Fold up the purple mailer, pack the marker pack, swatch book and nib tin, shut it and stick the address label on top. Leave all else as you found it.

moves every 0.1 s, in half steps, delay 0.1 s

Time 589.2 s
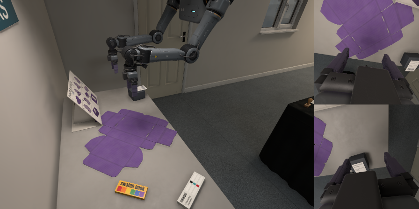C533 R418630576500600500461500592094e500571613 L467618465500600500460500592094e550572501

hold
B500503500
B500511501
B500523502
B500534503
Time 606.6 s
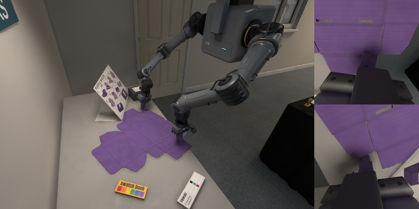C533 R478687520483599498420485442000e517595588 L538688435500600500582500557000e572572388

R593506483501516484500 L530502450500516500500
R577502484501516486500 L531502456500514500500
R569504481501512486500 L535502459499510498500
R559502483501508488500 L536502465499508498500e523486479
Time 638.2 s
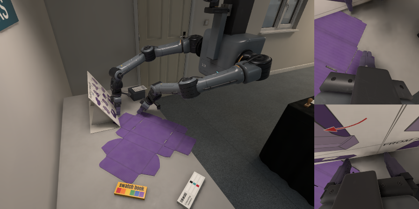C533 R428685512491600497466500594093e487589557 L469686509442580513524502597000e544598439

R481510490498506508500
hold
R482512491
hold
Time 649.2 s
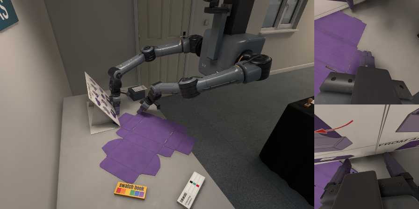C533 R426685513491600496462501593093e487589556 L468686509442580513524502597000e544598439

hold
hold
hold
hold
hold
R483510489
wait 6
R484512491502508508500
hold
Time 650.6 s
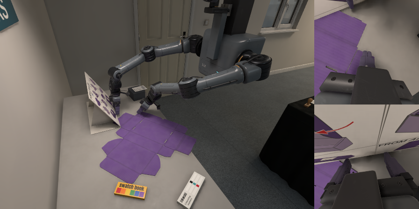C533 R426685512491600496462501592093e487589555 L468686509442580513524502597000e544598439

R483512489500508509500
hold
hold
hold
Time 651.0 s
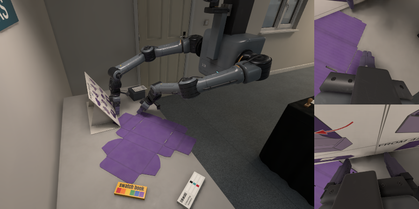C533 R426685512492600496462500592093e487589555 L468686509442580513524502597000e544598439

hold
hold
hold
hold
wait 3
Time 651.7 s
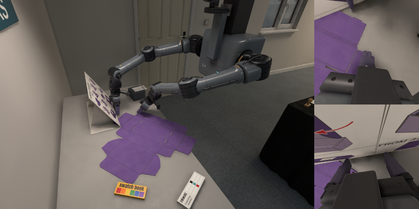C533 R426685512491600496461501592093e487589555 L468686509442580513524502597000e544598439

hold
hold
hold
R483512489
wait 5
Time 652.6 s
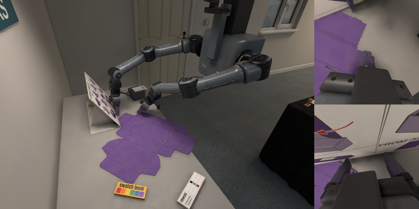C533 R426685512492600496461501592093e487589555 L468686509442580513524502597000e544598439

hold
R483512489500508509500
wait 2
R483510489500506509500
hold
R483512489
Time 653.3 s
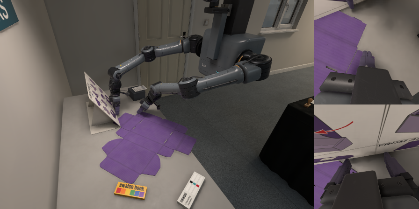C533 R426685512491600496461500592093e487589555 L468686509442580513524502597000e544598439

hold
hold
hold
hold
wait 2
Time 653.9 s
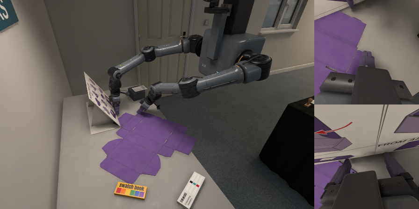C533 R426685512491600496461500592093e487589555 L468686509442580513524502597000e544598439

hold
hold
hold
R483512489
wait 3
